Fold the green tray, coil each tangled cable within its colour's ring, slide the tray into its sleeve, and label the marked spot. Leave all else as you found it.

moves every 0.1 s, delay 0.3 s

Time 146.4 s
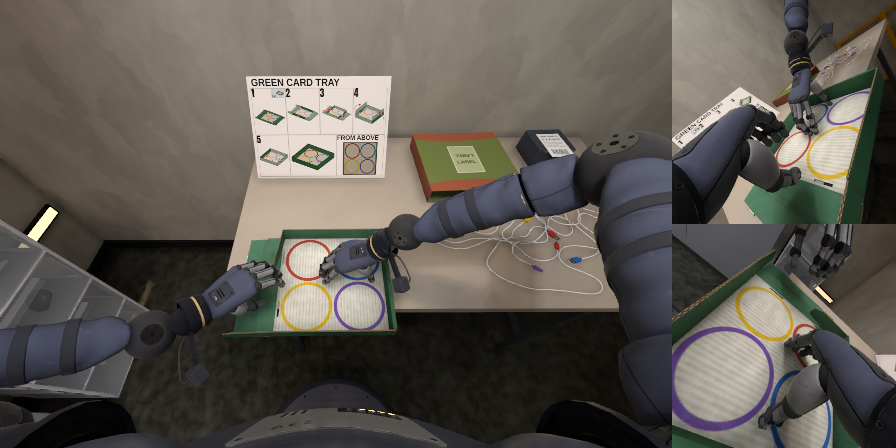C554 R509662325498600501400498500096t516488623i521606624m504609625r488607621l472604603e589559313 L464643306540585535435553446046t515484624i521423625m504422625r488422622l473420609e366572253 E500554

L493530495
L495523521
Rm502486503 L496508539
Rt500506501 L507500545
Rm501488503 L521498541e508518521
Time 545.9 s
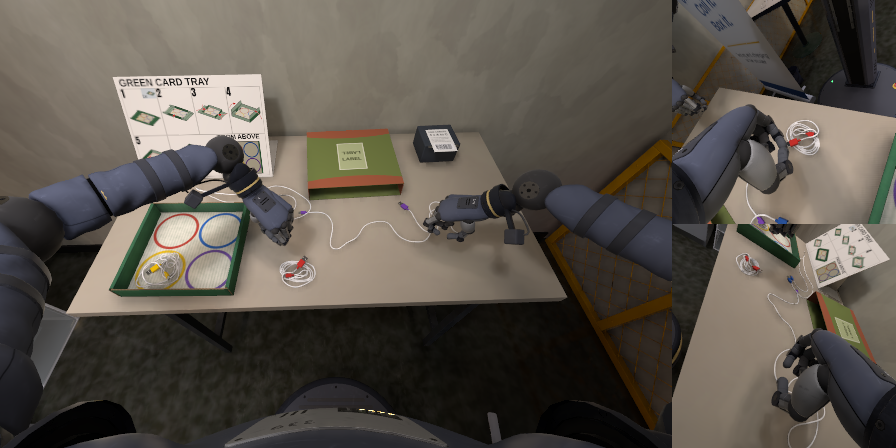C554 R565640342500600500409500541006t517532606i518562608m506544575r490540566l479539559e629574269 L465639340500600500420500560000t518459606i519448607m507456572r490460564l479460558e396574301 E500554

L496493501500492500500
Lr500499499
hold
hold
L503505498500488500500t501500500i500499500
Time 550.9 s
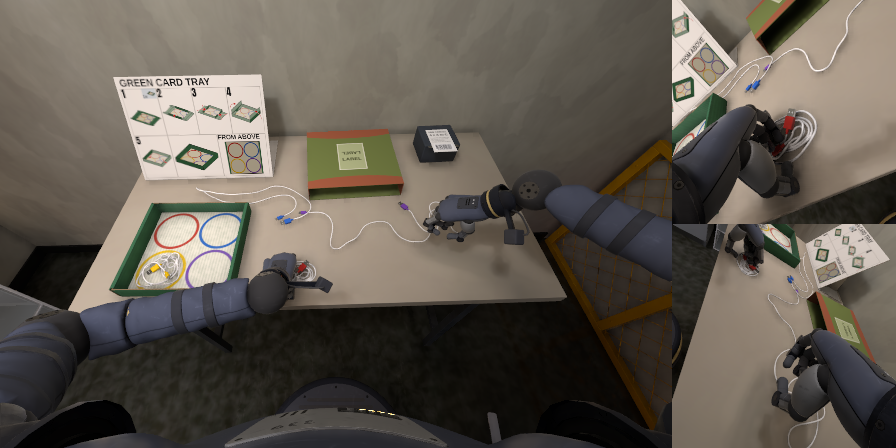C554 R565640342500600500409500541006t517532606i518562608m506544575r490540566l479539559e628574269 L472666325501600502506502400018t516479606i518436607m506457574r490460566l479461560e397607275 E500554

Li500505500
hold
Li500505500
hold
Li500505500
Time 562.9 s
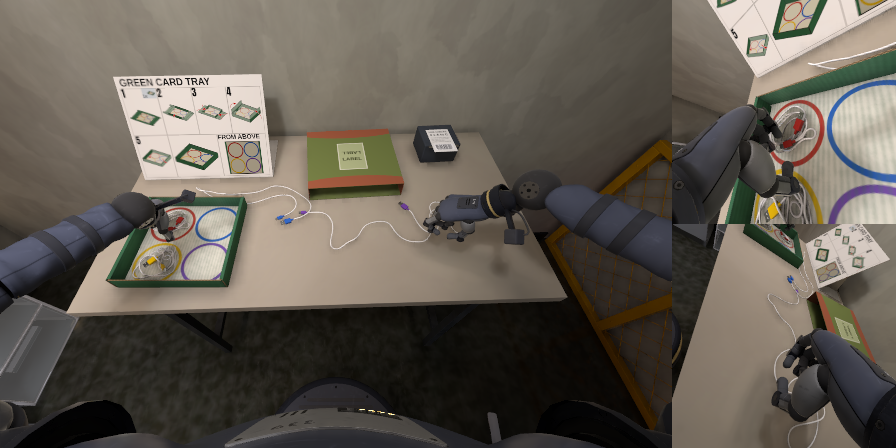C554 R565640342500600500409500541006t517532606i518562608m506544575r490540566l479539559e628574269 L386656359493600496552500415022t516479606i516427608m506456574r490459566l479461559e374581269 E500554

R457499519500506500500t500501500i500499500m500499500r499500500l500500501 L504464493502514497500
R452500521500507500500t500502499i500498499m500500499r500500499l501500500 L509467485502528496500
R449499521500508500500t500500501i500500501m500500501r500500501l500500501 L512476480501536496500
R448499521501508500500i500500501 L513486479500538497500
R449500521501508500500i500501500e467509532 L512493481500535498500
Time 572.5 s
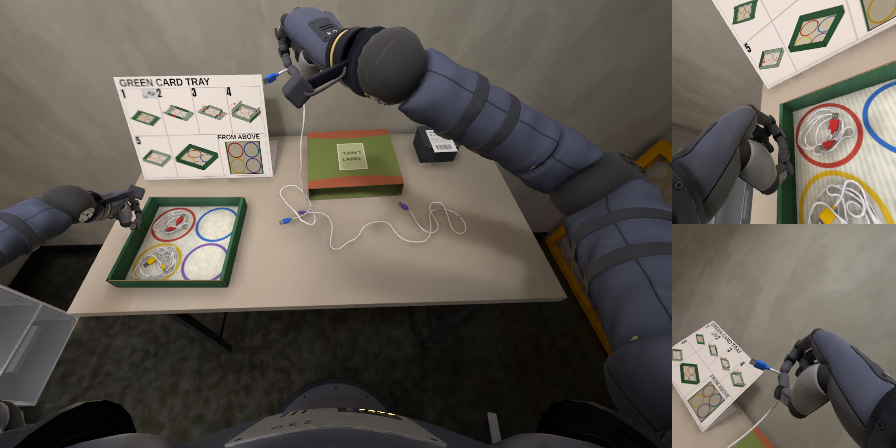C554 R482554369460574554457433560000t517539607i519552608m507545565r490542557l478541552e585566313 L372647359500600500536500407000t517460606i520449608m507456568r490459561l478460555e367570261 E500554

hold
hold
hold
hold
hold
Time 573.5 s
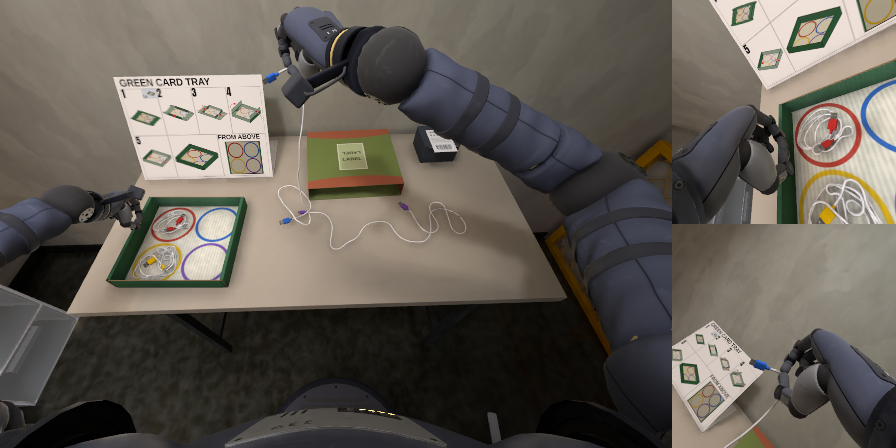C554 R482553368460574555457432560000t517539607i519552608m507545565r490542557l478541552e585566313 L373646358500600500531500405000t517461606i520449608m507456568r490459561l478460555e367570260 E500554

R503451494507502505500e495482504 L525493490500527499500m500500502r500500502
R503452495507501505500e497482503 L525494490500527500500
R503452495508501505500e495483503 L526495488500527500500t501500500r500500502
R504450494508502506500e496480503 L528495488500529500500r500501501
R504451495507502505500 L531496486500532500500
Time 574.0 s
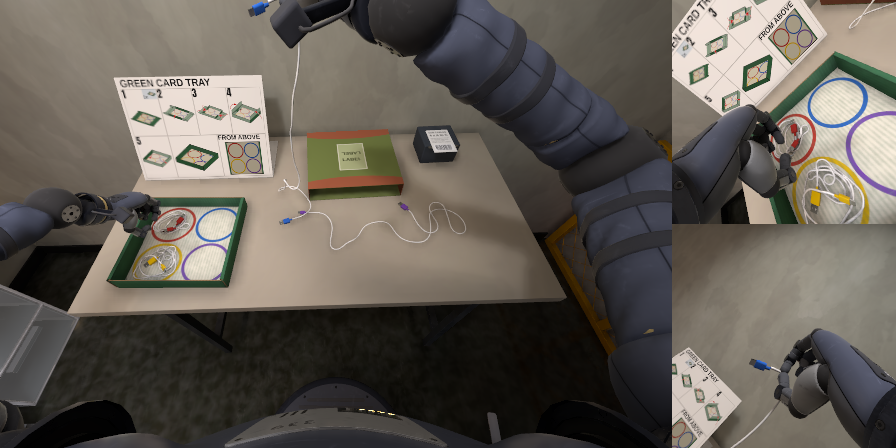C554 R483525365455561566466420550000t517539607i519552608m507545565r490542557l478541552e583554315 L387641352500600500476500403007t517469606i518437608m507456574r490459564l478461559e364564256 E500554

R504451496508502505500 L536496485500535499500
R504453496508502505500 L540497483500538499500
R504452497507502505500 L542496483500540500500
R505451497507502505500e494476499 L543496482500540500500
R505451497507501504500 L543497482500539500500
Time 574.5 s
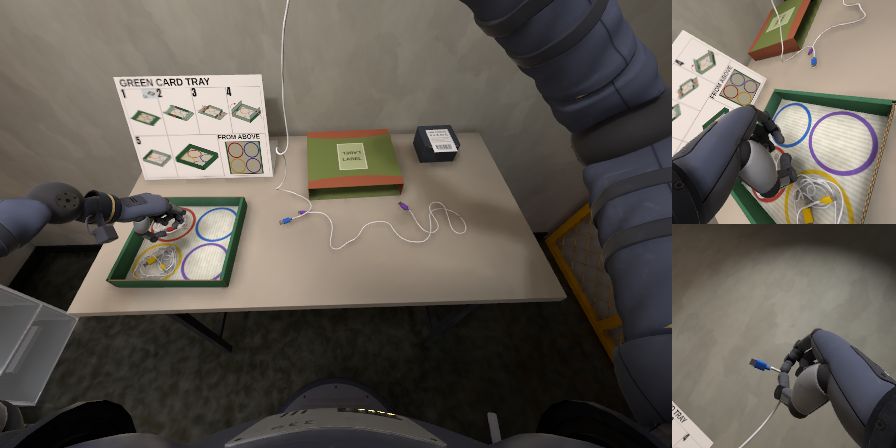C554 R485501363453548574474412540000t517539607i519552608m507545565r490542557l478541552e581546316 L402639345500600500432500427007t518469606i518437608m506456574r490460566l478461559e365565257 E500554

R505451497507501504500 L542498482500538500500
R505451498507502504500 L538499485500533500500t500499500
R505451499507502504500 L530500488499526500500e512508522
R505452498507502504500 L517500493499515500500
R506452498507502505500e492475494 L506499497
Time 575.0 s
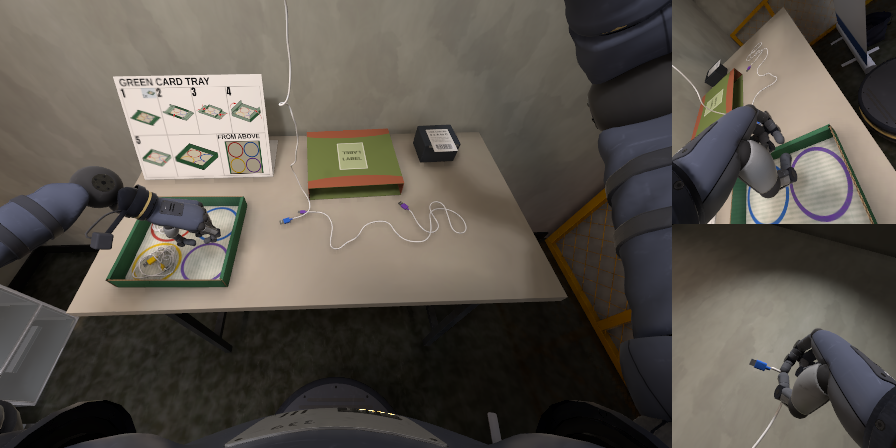C554 R487472362451533581483406528000t517539607i519552608m507545565r490542557l478541552e576531315 L427637335500600501400500497007t518469606i518437608m506456574r490460566l478461559e371574268 E500554

R505451498507502504500
R505451498507502504500
R506452498506502504500
R507452499506502504500 L500500500500500500500
R507451499506502503500 L500500500
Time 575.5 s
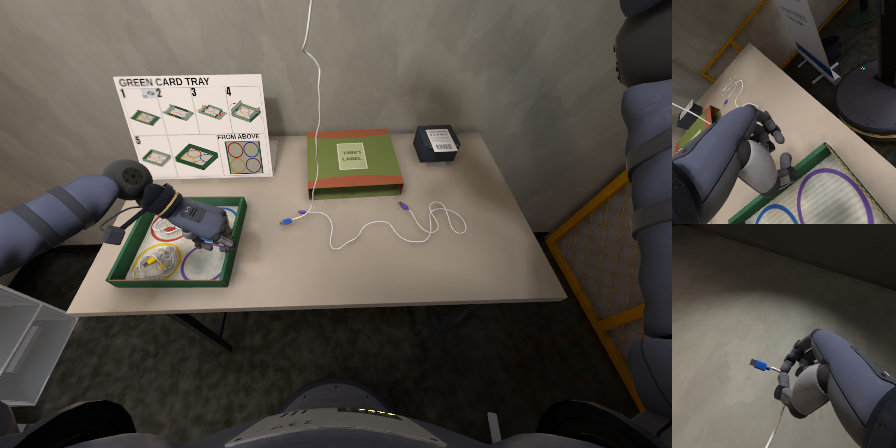C554 R490448362452521586490402518000t517539607i519552608m507545565r490542557l478541552e572520313 L433637332500600500401500515006t518468606i518437608m506456574r490460566l478461559e373575272 E500554

R507452499506503503500
R507457499506502503500e488475486
R505466499505502502500
R504480500503501502500
hold
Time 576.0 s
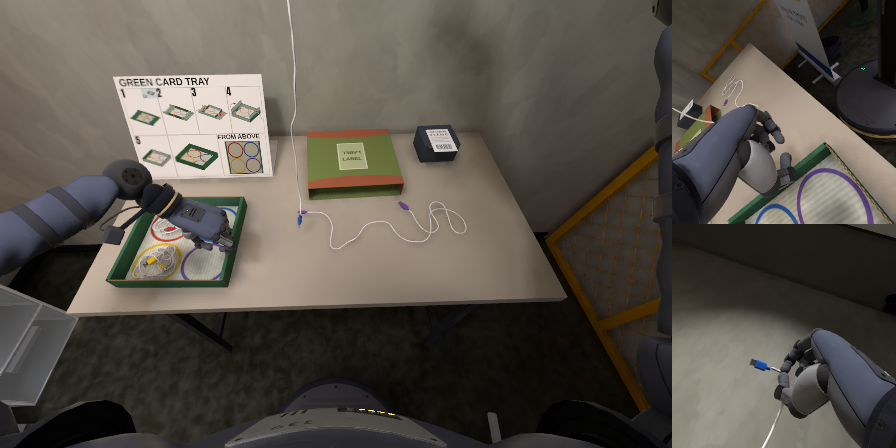C554 R494419361455507589497400507000t517539607i519552608m507545565r490542557l478541552e562504306 L433637332500600500401500515006t518468606i518437608m506456574r490460566l478461559e373575272 E500554

hold
hold
L500500500
hold
hold
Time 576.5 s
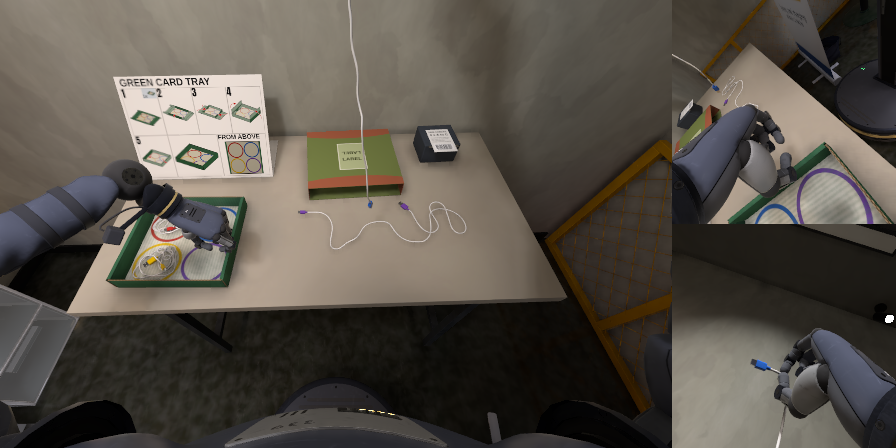C554 R495412361456503590499400503000t517539607i519552608m507545565r490542557l478541552e561501304 L433637332500600500401500515006t518468606i518437608m506456574r490460566l478461559e373575272 E500554

hold
hold
R503500500
R514500500500502500500
R527500500500504500500
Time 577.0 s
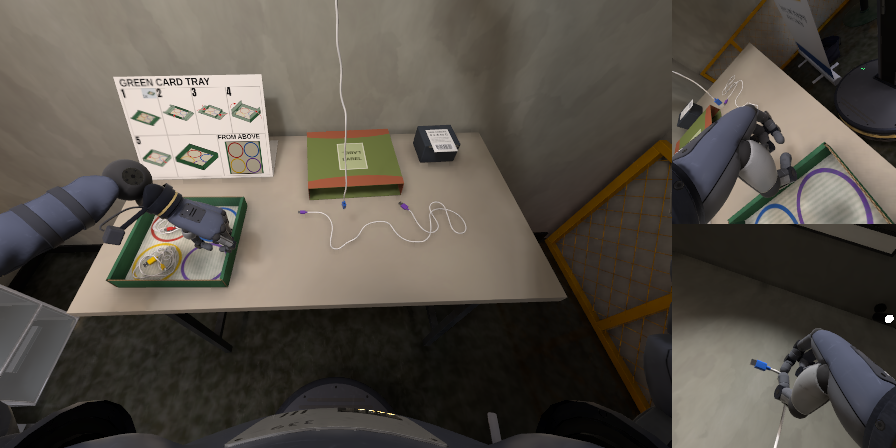C554 R495412361456503590499400503000t517539607i519552608m507545565r490542557l478541552e561501304 L433638332500600500401500515006t518468606i518437608m506456574r490460566l478461559e373575272 E500554

R539500500500506500500
R545501501499507499500
R547501501499507499500e530503496
R546501501499507500500e530504495
R545502500499507500500e528505495
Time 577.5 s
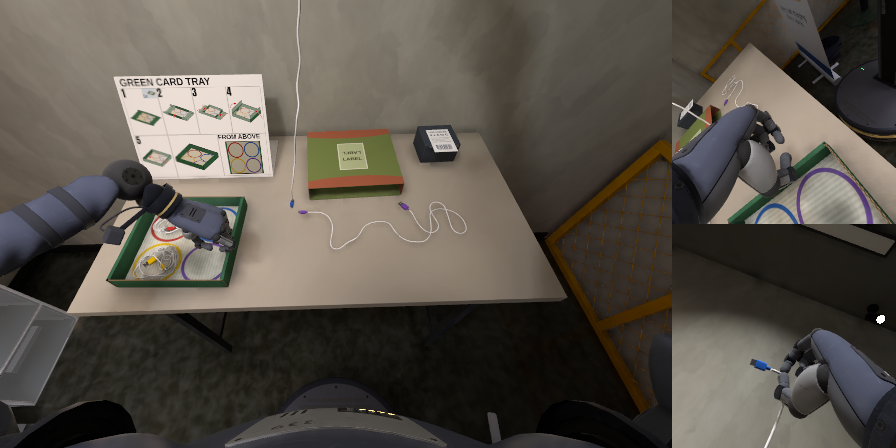C554 R505412361461503592499400503000t517539607i519552608m507545565r490542557l478541552e567503304 L433638332500600500401500515006t518468606i518437608m506456574r490460566l478461559e373575272 E500554

R545502501499507500500e526505494
R546502501499507500500
R546502501499507499500
R546502500499507499500
R546502500499507500500
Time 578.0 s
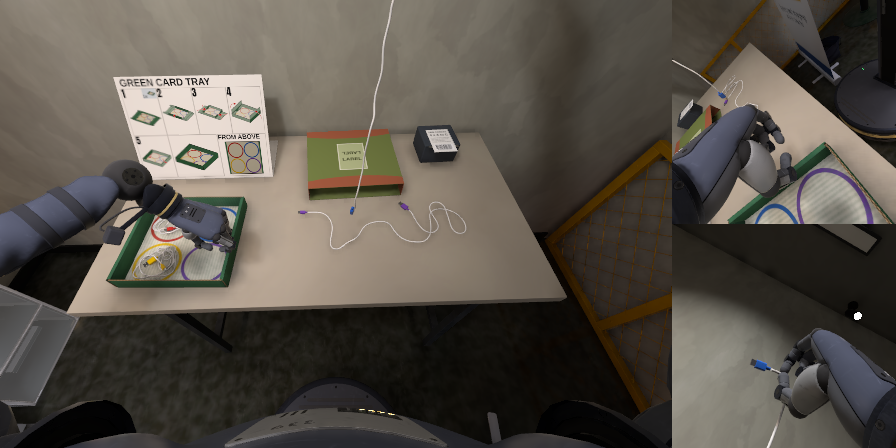C554 R530413362473505596499400505000t517539607i519552608m507545565r490542557l478541552e582505302 L433638332500600500401500515006t518468606i518437608m506456574r490460566l478461559e373575272 E500554

R545502501499508500500
R545503501499508500500e521504490
R545503501499507500500e521504489
R546503502499507500500e519504490
R546503503498507500500
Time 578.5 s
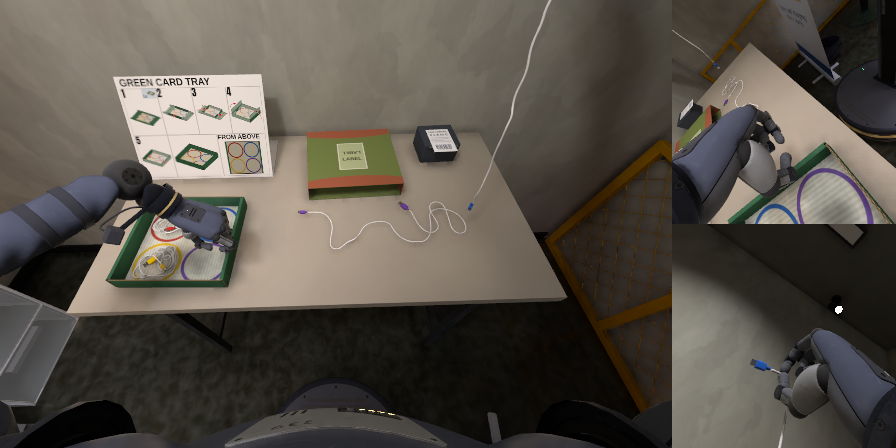C554 R555415362486507599499400507000t517539607i519552608m507545565r490542557l478541552e594508298 L433637332500600500401500515006t518468606i518437608m506456574r490460566l478461559e373575272 E500554

R546503503498508500500
R545503503499508500500
R545504504499507500500
R545505505498507500500
R546506505498508500500
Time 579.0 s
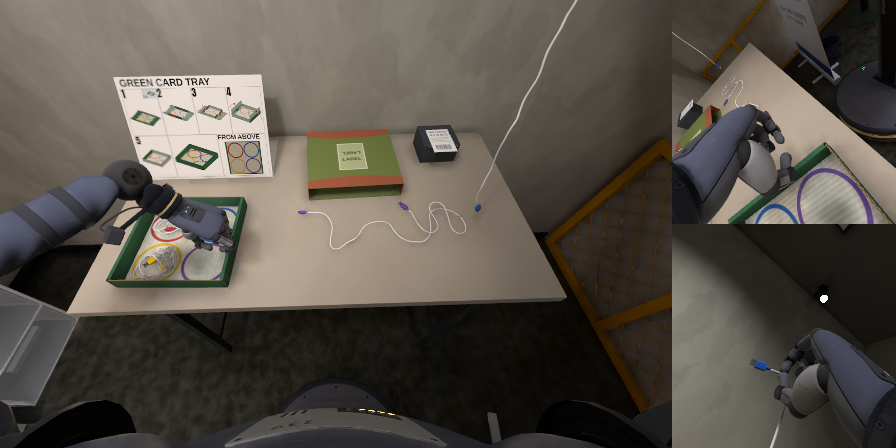C554 R582417364501510600500400510000t517539607i519551608m507545565r490542557l478541552e605511292 L433638332500600500401500515006t518468606i518437608m506456574r490460566l478461559e373575272 E500554

R544507504497507500500
R543510504497507501500e511503490
R537517502495506501500
R530526500493504501500
R518530496493502501500
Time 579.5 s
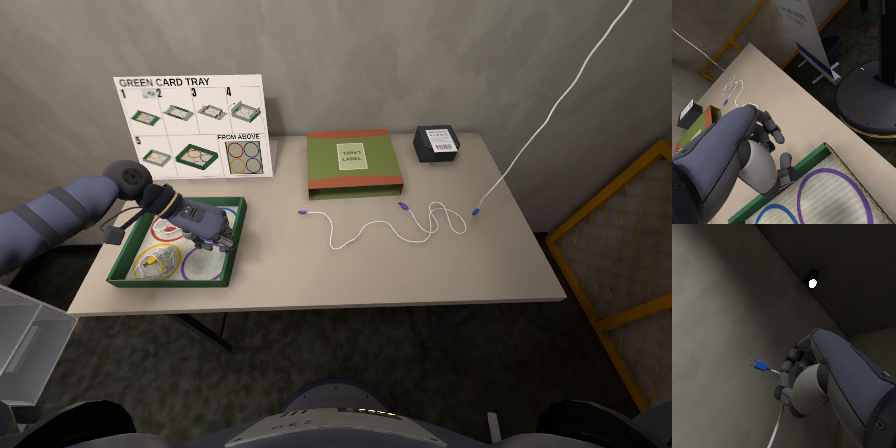C554 R604420366513513598502401513000t517539607i519551608m507545565r490542557l478541552e609512289 L433638332500600500401500515006t518468606i518437608m506456574r490460566l478461559e373575272 E500554

R508529494494500501500
R501518495
hold
hold
hold
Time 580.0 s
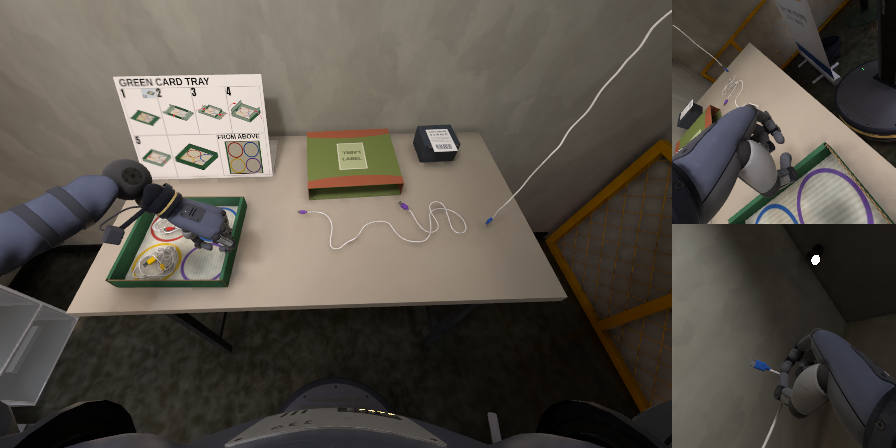C554 R618433365519523595505403523000t517539607i519551608m507545565r490542557l478541552e617519284 L433637332500600500401500515006t518468606i518437608m506456574r490460566l478461559e372575272 E500554

hold
hold
hold
R501499499
hold
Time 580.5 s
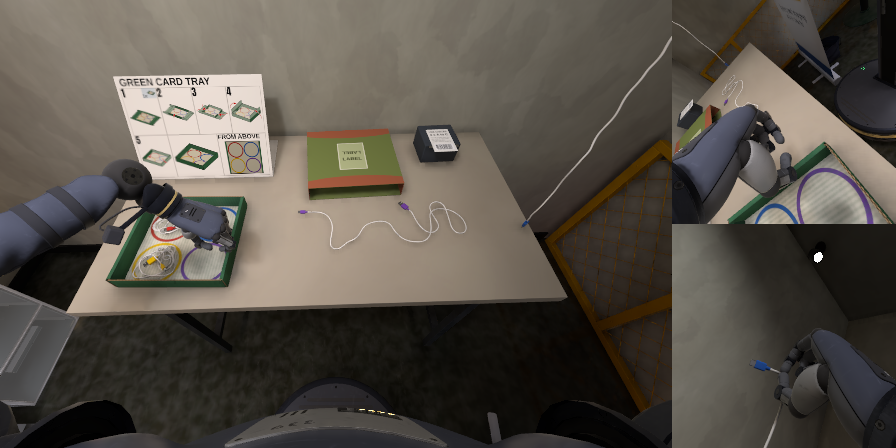C554 R618434364518524595505403524000t517539607i519551608m507545565r490542557l478541552e618520283 L433637332500600500401500515006t518468606i518437608m506456574r490460566l478461559e373575272 E500554

R500499500
hold
hold
hold
hold
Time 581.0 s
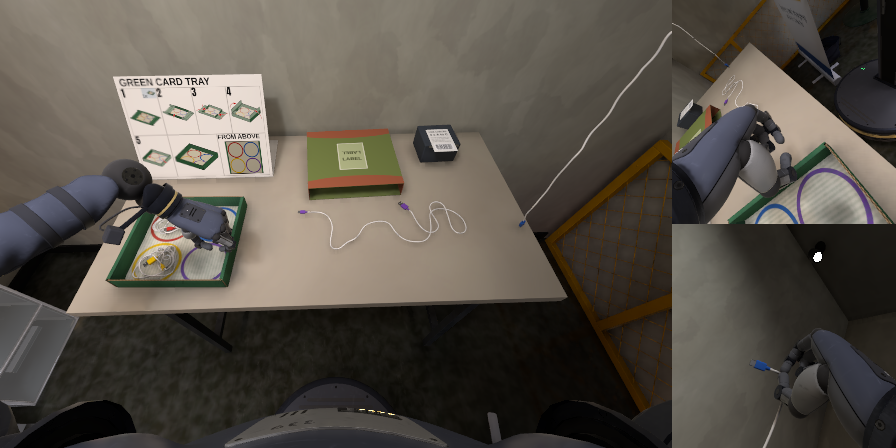C554 R618434364518524595505403524000t517539607i519551608m507545565r490542557l478541552e618520283 L433637332500600500401500515006t518468606i518437608m506456574r490460566l478461559e373575272 E500554

hold
hold
hold
R500510489496499501500
R500521477493497501500
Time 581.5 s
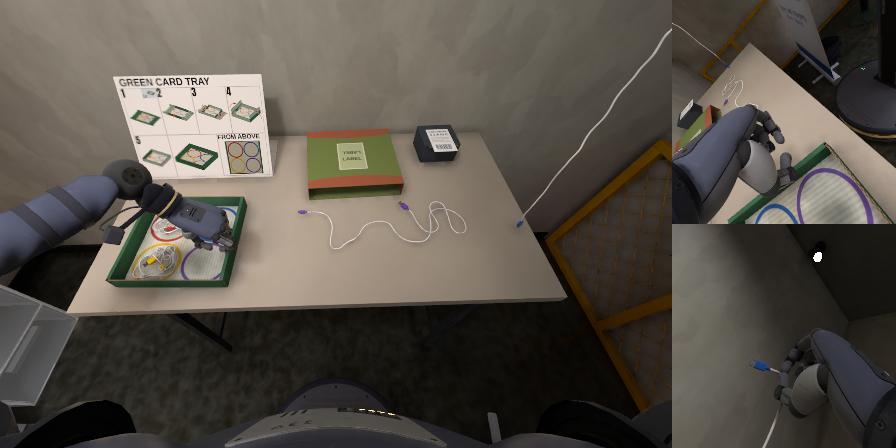C554 R618434364518524595505403524000t517539607i519551608m507545565r490542557l478541552e618520283 L433637332500600500401500515006t518468606i518437608m506456574r490460566l478461559e373575272 E500554

R502529468491496502500
R503534465489495502500
R502538467487495502500e521516472
R501540470486495501500
R499543476486495501500
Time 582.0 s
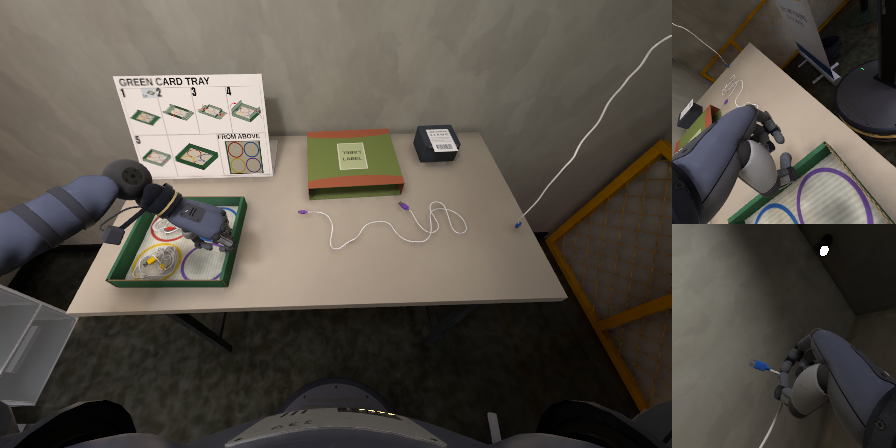C554 R618442356515532594505405532000t517539607i519551608m507545565r490542557l478541552e623524278 L433637332500600500401500515006t518468606i518437608m506456574r490460566l478461559e373575272 E500554

R497545480486495501500
R490545484486495501500
R483543487487495501500
R475541490488496500500
R470540492488497500500
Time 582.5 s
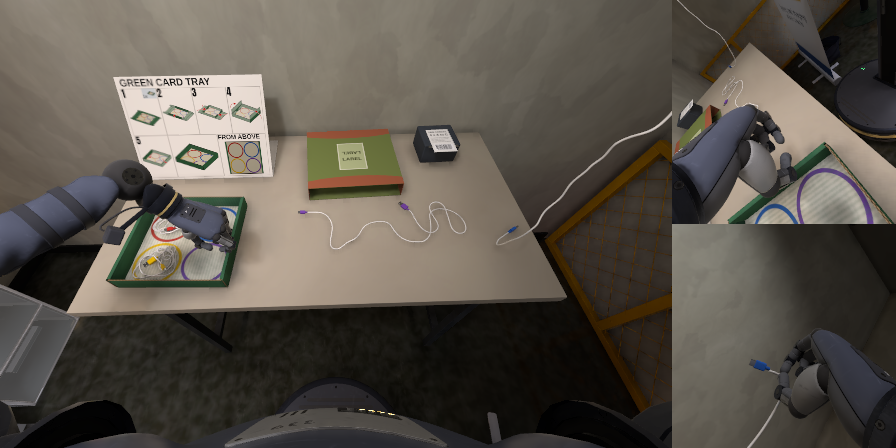C554 R617465341506553584504415553000t517539607i519551608m507545565r490542557l478541552e633534264 L433638332500600500401500515006t518468606i518437608m506456574r490460566l478461559e373575272 E500554

R468539494488497500500
R468539496489496500500
R469540498490496500500
R470540499490496500500e502504494
R469540500490496500500e501502496
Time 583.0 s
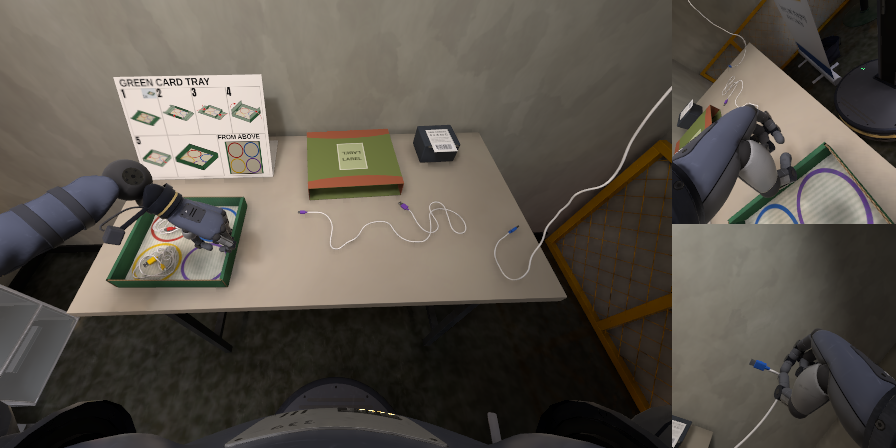C554 R602490335500572570500430572000t517539607i519551608m507545565r490542557l478541552e636540256 L433638332500600500401500515006t518468606i518437608m506456574r490460566l478461559e373575272 E500554

R468540501491495500500
R467539501491495500500
R466539501491495499500
R466539502492496499500
R467539502492496499500
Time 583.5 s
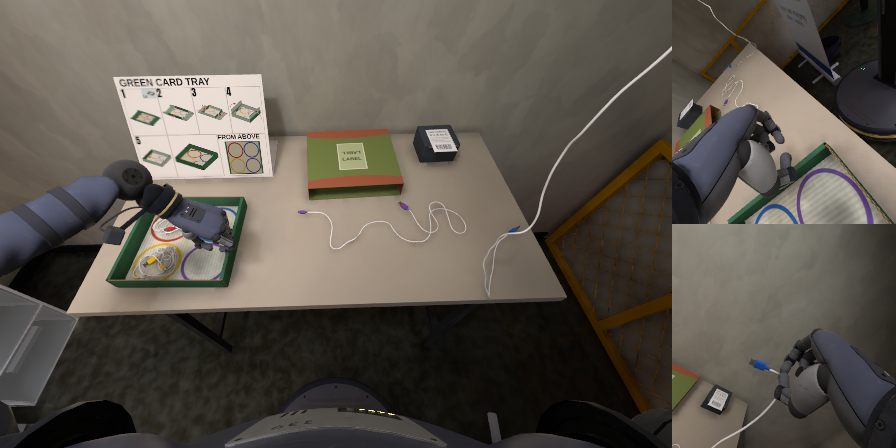C554 R587510335496582557495442582000t517539607i519551608m507545565r490542557l478541552e637542254 L433637332500600500401500515006t518468606i518437608m506456574r490460566l478461559e373575272 E500554

R467539501492496499500
R466539501492496499500
R466539501492496499500
R466539501492496498500
R466538501492495498500e490503525
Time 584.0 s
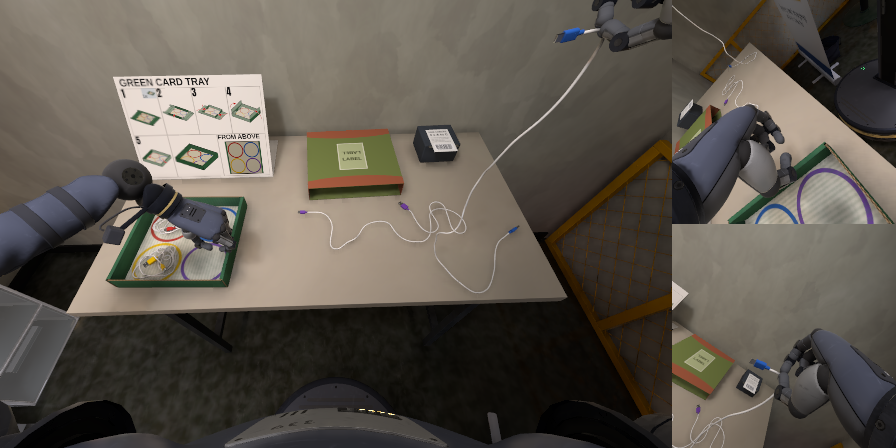C554 R569531335494590544487456589000t517539607i519551608m507545565r490542557l478541552e635544260 L433637332500600500401500515006t518468606i518437608m506456574r490460566l478461559e373575272 E500554

R465538501492495499500e488503526
R466538501492496499500
R465539501492496498500
R465539501493497498500
R465539501494497498500
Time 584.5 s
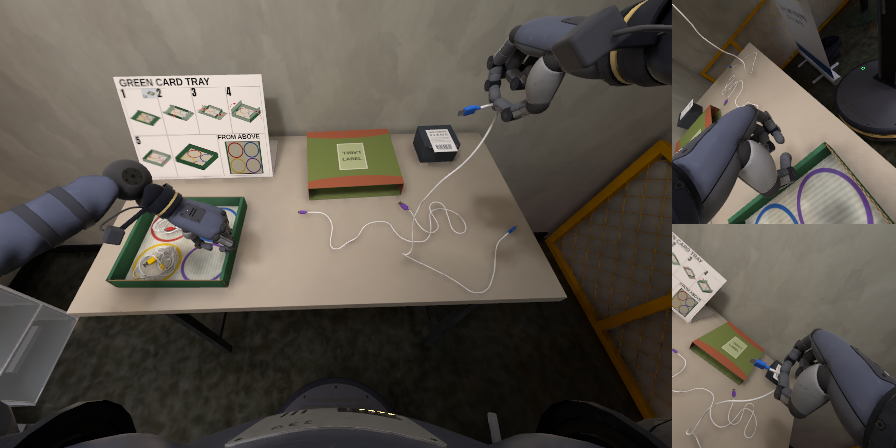C554 R551553335493595530479469593000t517539607i519551608m507545565r490542557l478541552e630546274 L433637332500600500401500515006t518468606i518437608m506456574r490460566l478461559e373575272 E500554

R466538501495498499500
R466538501495499499500
R466539502496500499500
R466540503497500499500e470517525
R466540503497500499500
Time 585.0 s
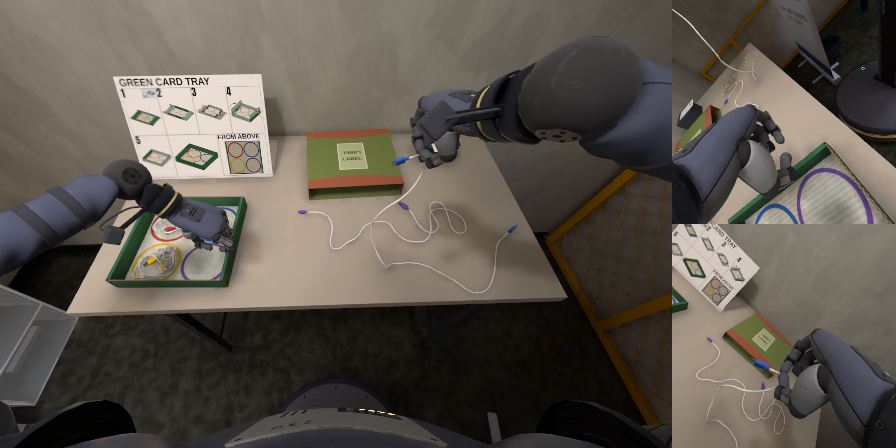C554 R530576336495599516473483595000t517539607i519551608m507545565r490542557l478541552e616554294 L433637332500600500401500515006t518468606i518437608m506456574r490460566l478461559e373575272 E500554

R466539502497500499500
R466539502497500499500
R466539503497500499500
R466539502e468520513
R466539501498500500500
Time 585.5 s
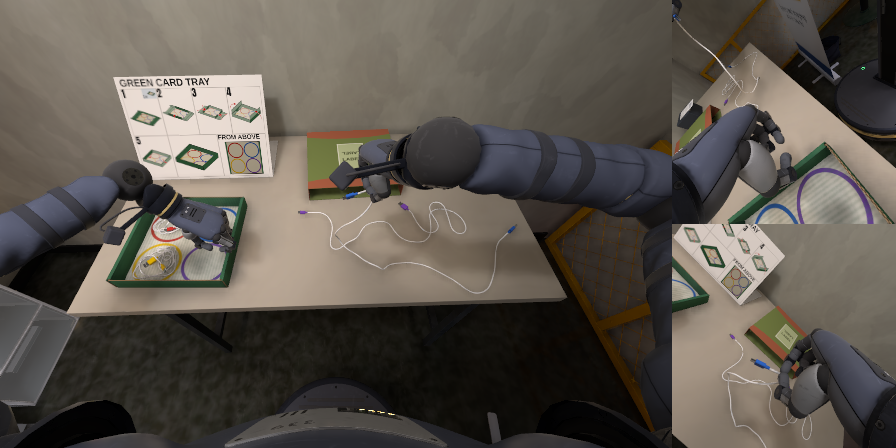C554 R512597337497600509473490596000t517539607i519551608m507545565r490542557l478541552e599565306 L433638332500600500401500515006t518468606i518437608m506456574r490460566l478461559e373575272 E500554

R466538500498500500500
R466538500498500500500
R466539499498500499500
R465539498498499499500e466519502
R465538498498498500500e466517500
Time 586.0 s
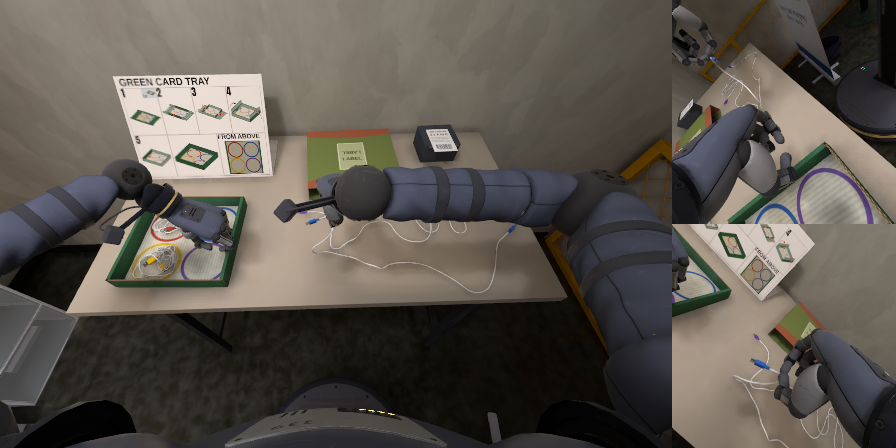C554 R496616338498600505472495596000t517539607i519551608m507545565r490542557l478541552e585574311 L433637332500600500401500515006t518468606i518437608m506456574r490460566l478461559e373575272 E500554

R465537498499497500500e467518497
R466538497499497500500e467519495
R466539496499496500500e467517494
R466539496499494500500
R467539495500491500500
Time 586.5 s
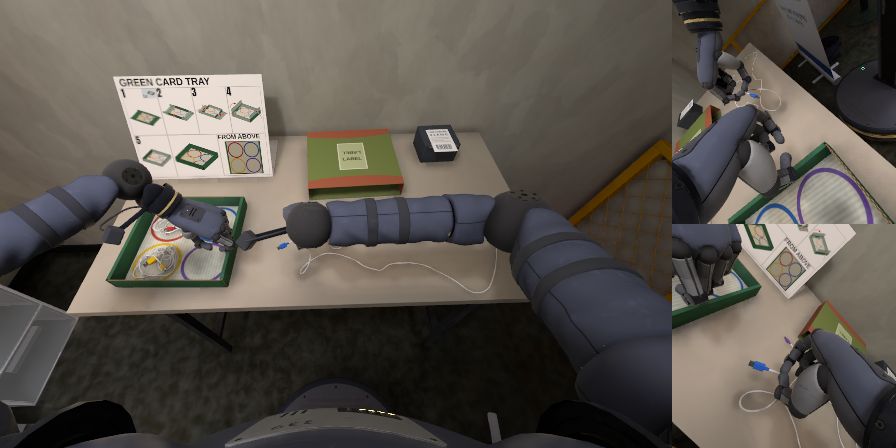C554 R477637337500600501470499595000t517539607i519551608m507545565r490542557l478541552e566585311 L433637332500600500401500515006t518468606i518437608m506456574r490460566l478461559e373575272 E500554

R471537492500485501500
R475533490501480501500
R482525491501481501500e493514490
R488516493500485501500e497516489
R495508496500492500500e500510493
